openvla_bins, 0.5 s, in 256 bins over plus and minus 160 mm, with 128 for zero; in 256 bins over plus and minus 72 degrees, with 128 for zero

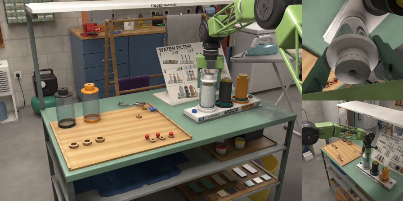R 254 -64 1350, 0 93 38, 99 4 -10, 73. Base. Camera 592, 0 -93 -38

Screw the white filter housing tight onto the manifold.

128 128 128 128 201 158 150 128 128 128
